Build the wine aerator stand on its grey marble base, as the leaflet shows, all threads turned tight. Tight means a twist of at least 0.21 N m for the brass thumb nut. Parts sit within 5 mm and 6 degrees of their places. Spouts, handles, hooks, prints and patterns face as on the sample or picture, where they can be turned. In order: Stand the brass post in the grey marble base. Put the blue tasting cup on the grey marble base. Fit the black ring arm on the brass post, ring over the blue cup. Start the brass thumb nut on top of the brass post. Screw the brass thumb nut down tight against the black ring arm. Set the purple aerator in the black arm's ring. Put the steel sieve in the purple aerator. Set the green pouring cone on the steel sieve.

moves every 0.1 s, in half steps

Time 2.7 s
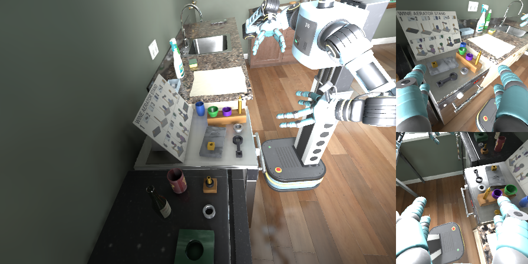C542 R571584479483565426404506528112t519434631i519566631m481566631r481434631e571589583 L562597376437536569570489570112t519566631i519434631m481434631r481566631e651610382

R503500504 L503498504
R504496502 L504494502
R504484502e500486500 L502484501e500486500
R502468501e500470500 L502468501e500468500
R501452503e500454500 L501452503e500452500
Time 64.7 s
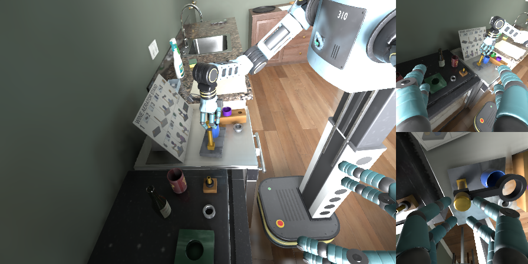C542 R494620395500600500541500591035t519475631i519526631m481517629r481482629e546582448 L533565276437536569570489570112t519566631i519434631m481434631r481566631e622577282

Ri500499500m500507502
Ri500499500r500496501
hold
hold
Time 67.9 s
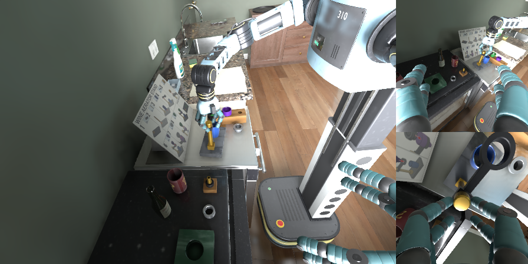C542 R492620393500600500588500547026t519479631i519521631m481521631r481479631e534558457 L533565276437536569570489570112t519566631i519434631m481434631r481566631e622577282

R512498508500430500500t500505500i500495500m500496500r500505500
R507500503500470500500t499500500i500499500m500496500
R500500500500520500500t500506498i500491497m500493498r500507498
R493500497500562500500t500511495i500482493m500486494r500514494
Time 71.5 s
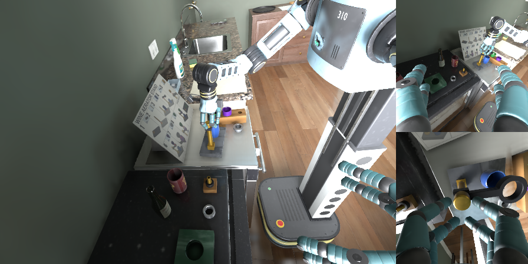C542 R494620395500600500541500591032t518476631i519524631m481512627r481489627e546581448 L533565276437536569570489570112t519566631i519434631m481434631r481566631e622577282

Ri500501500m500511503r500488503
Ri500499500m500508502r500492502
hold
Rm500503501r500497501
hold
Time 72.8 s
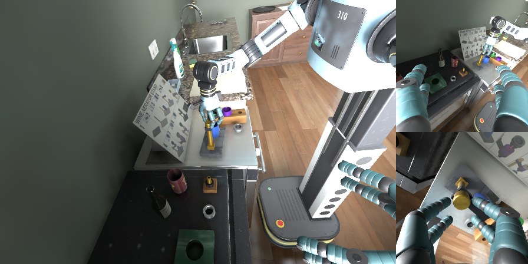C542 R493620400499600500443500582033t518475631i519525631m481524631r481476631e543578456 L533565276437536569570489570112t519566631i519434631m481434631r481566631e622577282

R484498519500358500500
R482498514500358500500
R481498511500358500500
R480498506500358500500
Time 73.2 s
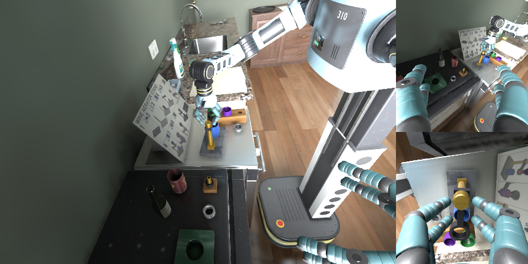C542 R490620402500600500401500512033t518475631i519525631m481524631r481476631e540572460 L533565276437536569570489570112t519566631i519434631m481434631r481566631e622577282

R479498501500358500500
R482500496500358500500
R482498491500358500500e482466487
R485498489500358500500e483468485
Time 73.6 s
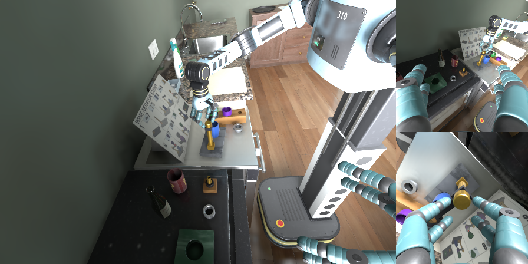C542 R486620400500600500425500433033t518475631i519525631m481524631r481476631e537567458 L533565276437536569570489570112t519566631i519434631m481434631r481566631e622577282

R487498485500358500500e484470482
R493498481500358500500
R496498480500358500500
R503498479500356500500
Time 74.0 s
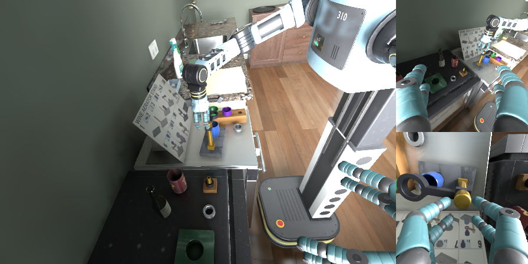C542 R484620397500600500501500400033t518475631i519525631m481524631r481476631e535563455 L533565276437536569570489570112t519566631i519434631m481434631r481566631e622577282

R508498479500356500500
R512498484499358502500
R514498484499360502500
R517498488500374500500e496486498
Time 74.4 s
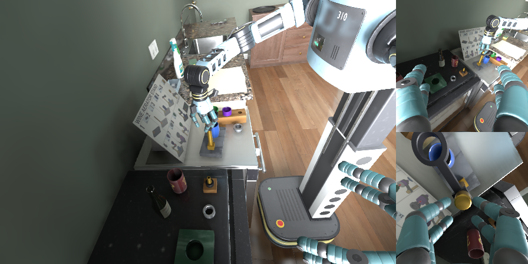C542 R486620394500600500575500434033t518475631i519525631m481524631r481476631e534561454 L533565276437536569570489570112t519566631i519434631m481434631r481566631e622577282

R517498492500394500500t500505500i500495500m500495500r500505500e496486500
R512498497500432500500
R507500499m500495500
Rt500505500i500495500m500495500r500505500
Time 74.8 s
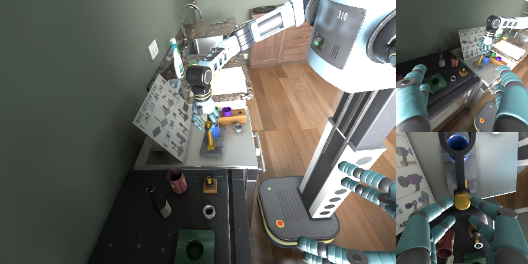C542 R488620392500600500595500467026t518479631i519521631m481520631r481480631e534559454 L533565276437536569570489570112t519566631i519434631m481434631r481566631e622577282

Rt501500500i500501500m500495500r500505500
Rm500495500
Rm500495500r500505500
Rm500495500r500505500
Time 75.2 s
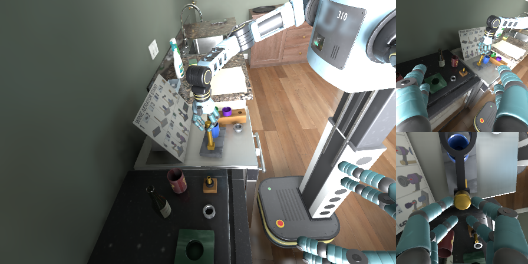C542 R488620392500600500595500467027t519479631i519522631m481514631r481485631e534559454 L533565276437536569570489570112t519566631i519434631m481434631r481566631e622577282

Ri500499500m500495500
Rm500495500r500505500
Rm500495500r500505500
Rm500495500
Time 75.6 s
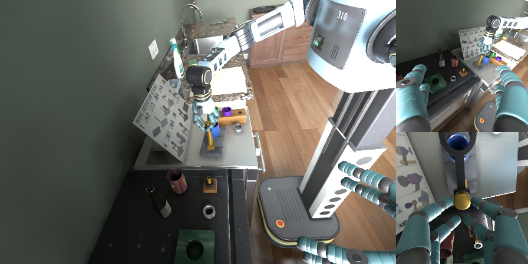C542 R488620392500600500595500467027t519479631i519522631m481509631r481491631e534559454 L533565276437536569570489570112t519566631i519434631m481434631r481566631e622577282

Rm500495500r500505500
Ri500498500m500499500r500501500
Rt500511496i500482494m500485492r500515492
Rt500522491i500468485m500472481r500529481
R501498503500504500500t500528486i500460475m500464471r500536471
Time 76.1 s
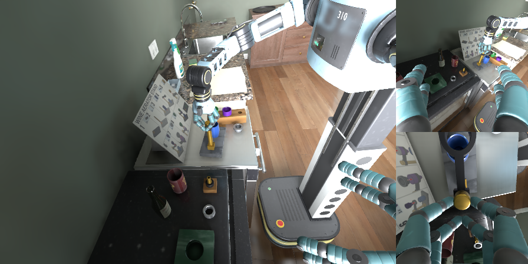C542 R488620392500600500595500467022t519481630i519519631m481505630r481494630e534559454 L533565276437536569570489570112t519566631i519434631m481434631r481566631e622577282

R497498505500530500500
R494498508500562500500
R490500511500598500500t499525488r500534473
R489500515500622500500i500460475
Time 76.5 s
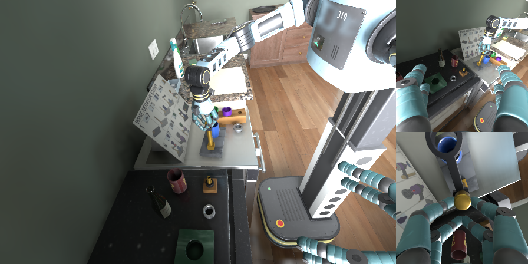C542 R487620393500600500585500447021t519482630i519519631m481505630r481495630e534560454 L533565276437536569570489570112t519566631i519434631m481434631r481566631e622577282

R491500520500636500500
R492498523500640500500
R497500525500642500500e506510512
R501498525500642500500e506510516
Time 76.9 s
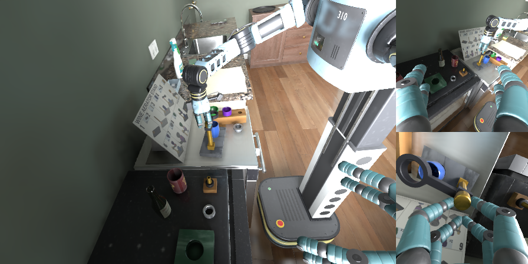C542 R485620396500600500512500401021t518482630i519519631m481505630r481495630e535563454 L533565276437536569570489570112t519566631i519434631m481434631r481566631e622577282

R506500525500642500500
R511500523500642500500
R515498520500642500500
R518500517500642500500
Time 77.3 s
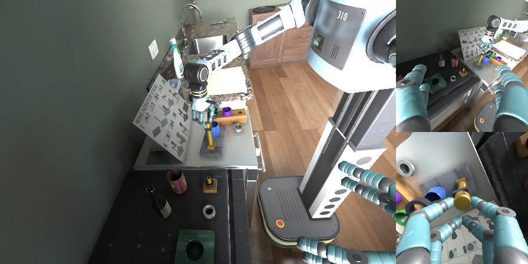C542 R486620400500600500433500426021t518482630i519519631m481505630r481495630e537566458 L533565276437536569570489570112t519566631i519434631m481434631r481566631e622577282

R523500513500642500500
R524500509500642500500e514526509
R524500505500642500500e514526502
R524498500500642500500e514526498
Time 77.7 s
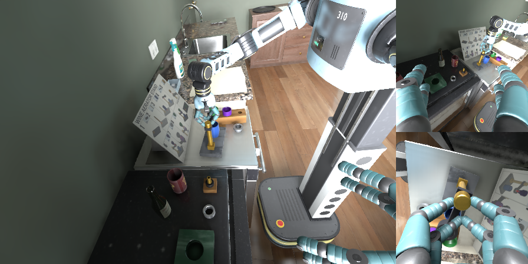C542 R489620402500600500400500501020t518482630i519519631m481505630r481495630e539571460 L533565276437536569570489570112t519566631i519434631m481434631r481566631e622577282

R523498493500642500500
R522500491500644500500
R519500487500644500500
R517498484500638500500t501525488i499461475
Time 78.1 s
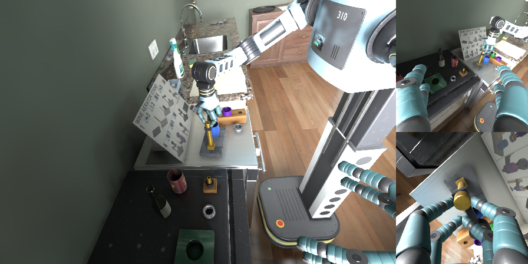C542 R493620400500600500435500576020t518482630i519519631m481505630r481495630e542576458 L533565276437536569570489570112t519566631i519434631m481434631r481566631e622577282

R511498485500616500500i499461475
R508498488500588500500i499461475
R504498495500554500500i498461475e503504488
R503498499i498461475
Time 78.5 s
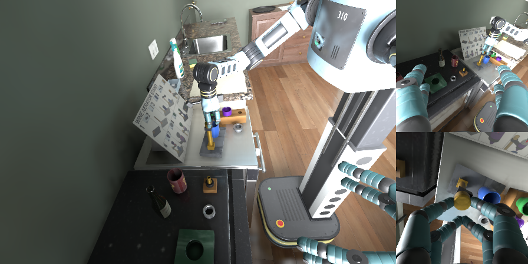C542 R494620397500600500486500599020t518482630i519519631m481505630r481495630e544580453 L533565276437536569570489570112t519566631i519434631m481434631r481566631e622577282

Ri498461475
Ri498461475
Ri498461475
Ri498461475
R503500504500492500500i498461475
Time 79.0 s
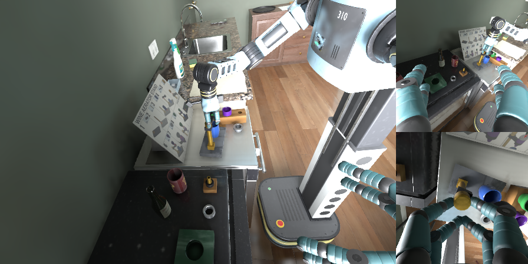C542 R494620397500600500489500599021t518482630i519519631m481505630r481495630e544579453 L533565276437536569570489570112t519566631i519434631m481434631r481566631e622577282

R501500507499474502500i498461475
R503498508499466502500i498461475
Ri498461475
Ri498461475
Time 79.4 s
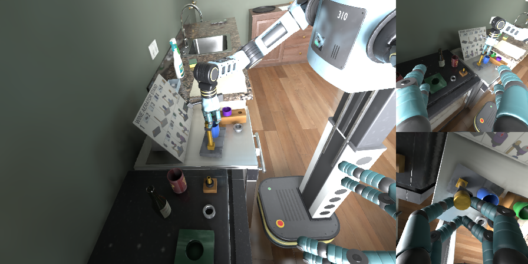C542 R494620398500600500474500597020t519482630i519519631m481505630r481495630e544579455 L533565276437536569570489570112t519566631i519434631m481434631r481566631e622577282

Ri498461475
R502498501i498461475
R502498501500500500500i498461475
Ri498461475
Ri498461475
R501498503500498500500i498461475
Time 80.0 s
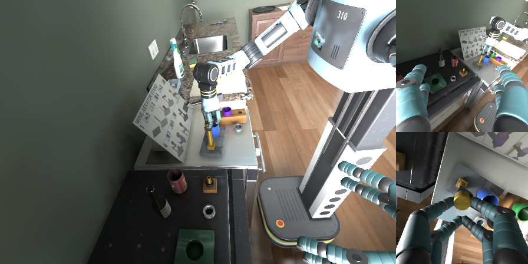C542 R494620398500600500473500596020t519482630i519519631m481505630r481495630e544579455 L533565276437536569570489570112t519566631i519434631m481434631r481566631e622577282

R503498504500486500500i498461475
R502498505500476500500i497461475
R503498504500478500500i497461475
R503498504t500519492i498468483m500472481r500527481
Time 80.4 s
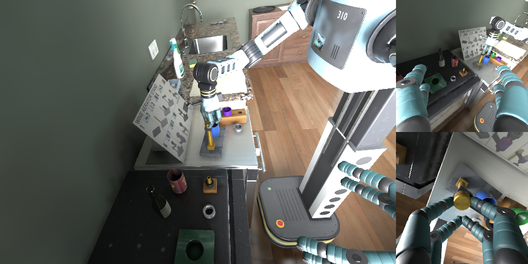C542 R494620398500600500463500593020t519482630i519519631m481505630r481495630e543578455 L533565276437536569570489570112t519566631i519434631m481434631r481566631e622577282

Rt500507498i499488496m500490495r500510495
Rt500499500i500501500m500501500r500499500
Rt500497500i500503500m500503500r500497500
Rt500495500i500505500m500505500r500495500
Rt500490500i500509499m500518500r500483500
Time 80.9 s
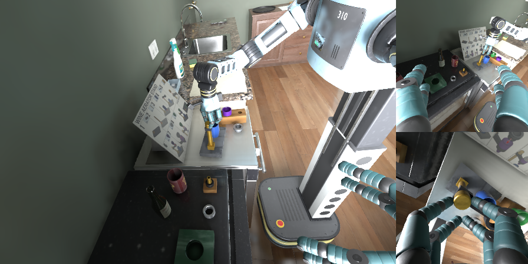C542 R494620398500600500462500592027t519479630i519522631m481508630r481492630e543578455 L533565276437536569570489570112t519566631i519434631m481434631r481566631e622577282

Rt499491501i500508500r500483501
Rt499497501i500502500m500514501
Rt500502501
Rm500504500r500496500
